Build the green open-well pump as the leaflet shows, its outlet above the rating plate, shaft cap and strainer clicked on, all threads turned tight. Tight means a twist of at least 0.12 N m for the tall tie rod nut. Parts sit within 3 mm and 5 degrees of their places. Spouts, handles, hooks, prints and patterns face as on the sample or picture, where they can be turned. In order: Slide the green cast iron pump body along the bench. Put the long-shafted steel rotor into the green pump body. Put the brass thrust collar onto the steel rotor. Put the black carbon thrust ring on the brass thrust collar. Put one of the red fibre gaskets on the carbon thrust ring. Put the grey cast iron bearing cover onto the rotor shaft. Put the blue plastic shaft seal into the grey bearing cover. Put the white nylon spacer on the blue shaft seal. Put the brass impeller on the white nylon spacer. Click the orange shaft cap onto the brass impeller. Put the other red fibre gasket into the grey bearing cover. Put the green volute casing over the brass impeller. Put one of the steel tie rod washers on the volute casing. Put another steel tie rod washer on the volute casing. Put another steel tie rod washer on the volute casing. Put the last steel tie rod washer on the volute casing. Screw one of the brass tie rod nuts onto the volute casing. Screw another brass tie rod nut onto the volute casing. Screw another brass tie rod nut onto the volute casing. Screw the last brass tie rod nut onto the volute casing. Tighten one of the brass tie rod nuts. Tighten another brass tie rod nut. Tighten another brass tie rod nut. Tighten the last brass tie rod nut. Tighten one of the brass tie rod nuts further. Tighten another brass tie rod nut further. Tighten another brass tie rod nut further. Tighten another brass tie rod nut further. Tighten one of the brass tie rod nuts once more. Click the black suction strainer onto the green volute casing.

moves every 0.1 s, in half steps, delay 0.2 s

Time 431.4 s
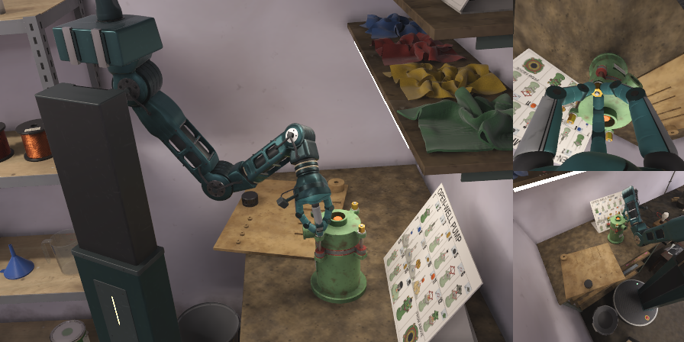C528 R522702540512599494495507600009t500485651i510506651m489506652e459680574

R500500500500500500500i463477462m538477460
Ri463477462m538477460
Ri463477462m538477460
Ri463477462m538477460
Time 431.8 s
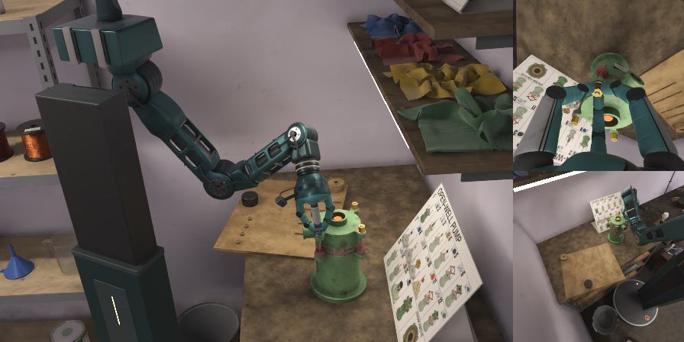C528 R522702540512599493499507600009t500485651i510506651m490506652e460680574

Ri463477462m538477460
R500500500500502500500t500528482i467480470m534479468
R500500500500496500500t500513494i484490490m516490489
R500500500497488500500t500499500i500500501m500500501
R500500500497484500500i501500500m499500500
R500502500499482501500t500499499i501500499m499500499
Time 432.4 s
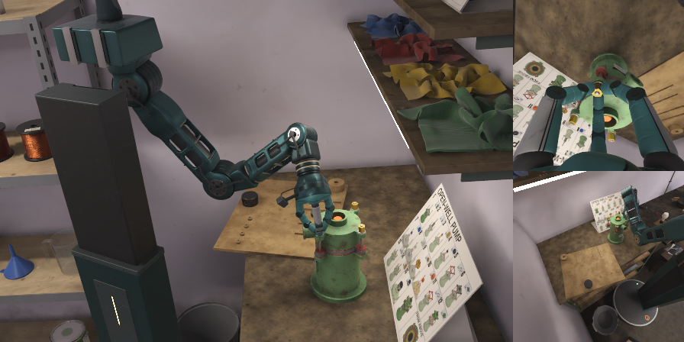C528 R522702540511599494496507600010t500485651i511506652m489506652e459680574

R501502499499486501500t500499499i501501499m499501499
R501500499499488501500t500496500i504502500m496502500
R500488500t500494501i507504500m493504500
R499474501t500496501
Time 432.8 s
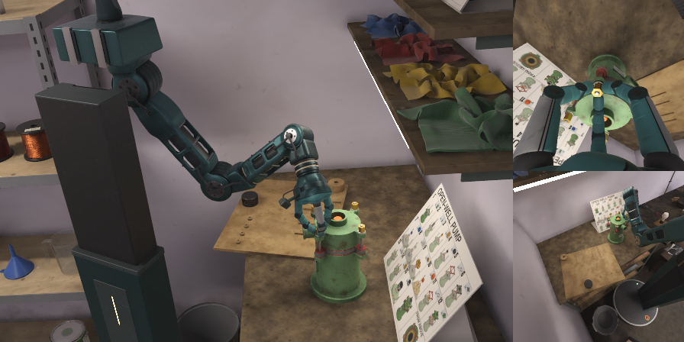C528 R522702540511599493483509598016t500482651i513508652m487508652e458681574

R499466504500496500500t500499501i504502501
R500466511500492500500m499501501
R500476523500484500500
R502486533501474501500
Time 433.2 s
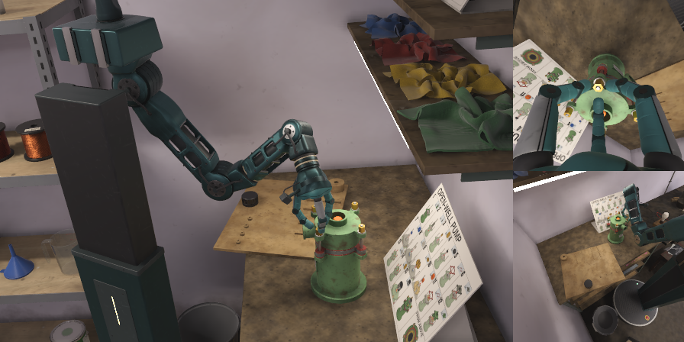C528 R522698540512599494480509598028t500478652i519511652m481511652e459680574

R500494540501468501500
R499496544503466500500
R500498545503464500500
R502500547501464499500
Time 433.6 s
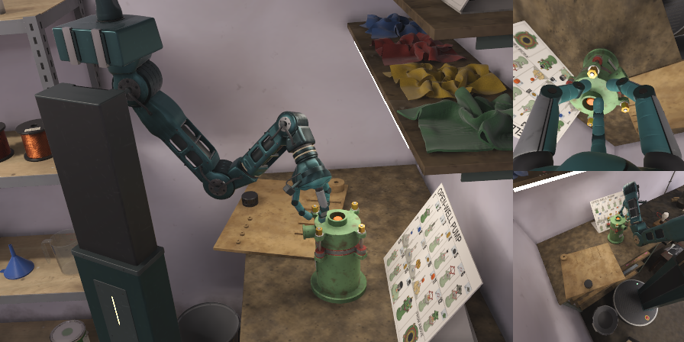C528 R522694546512599496464508593028t500478652i520511653m480511653e459681575

R502502547501464499500
R502504547501464499500
R500504545501466499500
R500508542501468499500
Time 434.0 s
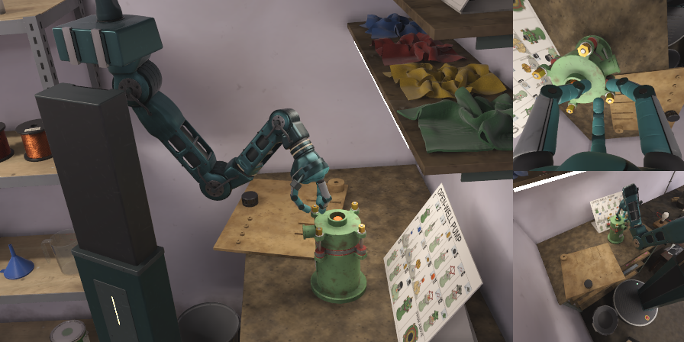C528 R522694556513599500442507581028t500478652i520511653m480511653e456683578

R502512535501472499500
R500520525501480499500
R499528513503490500500
R500534506
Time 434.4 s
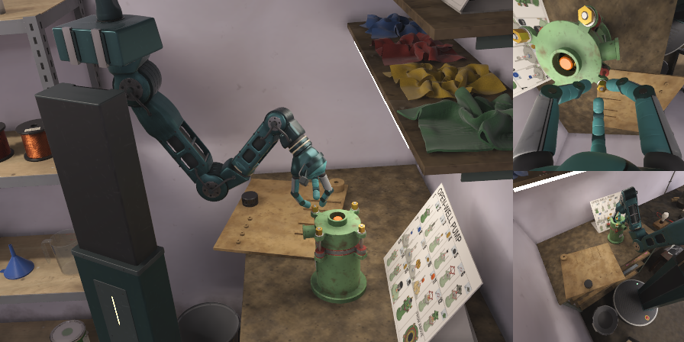C528 R522696565513599504424508565028t500478652i520511653m481511653e453685580

R500526500
R500512500
hold
hold
